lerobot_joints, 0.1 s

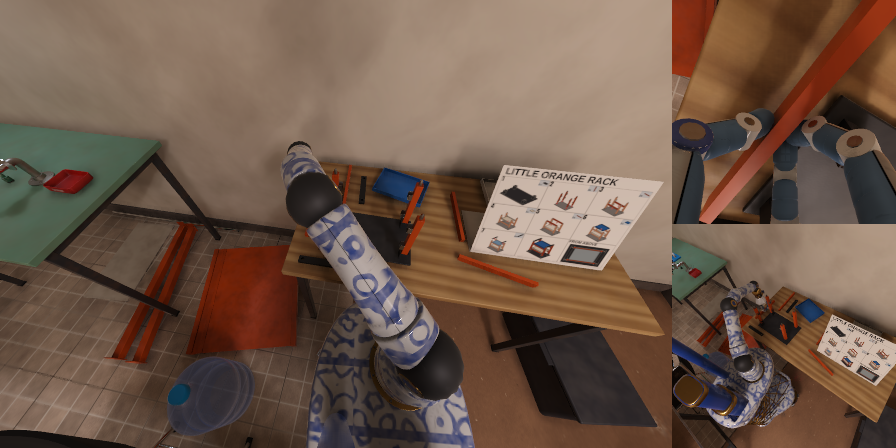R joints -49 56 -33 71 22 64 112, 555 262 798, -1 -14 -99, -8 -99 14, 5, tips 0 -16 145, 2 6 144, -7 5 142. Torso joints 447. Base. Camera 13 156 1461, 58 4 -81, 7 -100 0
{"j1.pos": -49.1, "j2.pos": 55.6, "j3.pos": -33.0, "j4.pos": 71.1, "j5.pos": 22.1, "j6.pos": 64.3, "j7.pos": 111.9, "grip.pos": 4, "thumb_x.pos": 0.0, "thumb_y.pos": -16.0, "thumb_z.pos": 145.4, "index_x.pos": 2.5, "index_y.pos": 5.9, "index_z.pos": 143.7, "middle_x.pos": -7.5, "middle_y.pos": 5.5, "middle_z.pos": 142.5, "t1.pos": 446.6, "forward.pos": 0.0, "left.pos": 0.0, "turn_left.pos": 0.0}

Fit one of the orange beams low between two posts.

{"j1.pos": -49.0, "j2.pos": 55.6, "j3.pos": -33.0, "j4.pos": 71.0, "j5.pos": 22.0, "j6.pos": 64.4, "j7.pos": 112.0, "grip.pos": 18, "thumb_x.pos": 0.0, "thumb_y.pos": 12.0, "thumb_z.pos": 127.0, "index_x.pos": -24.6, "index_y.pos": -14.4, "index_z.pos": 115.0, "middle_x.pos": 18.9, "middle_y.pos": -11.5, "middle_z.pos": 119.0, "t1.pos": 471.8, "forward.pos": 0.0, "left.pos": 0.1, "turn_left.pos": 0.0}
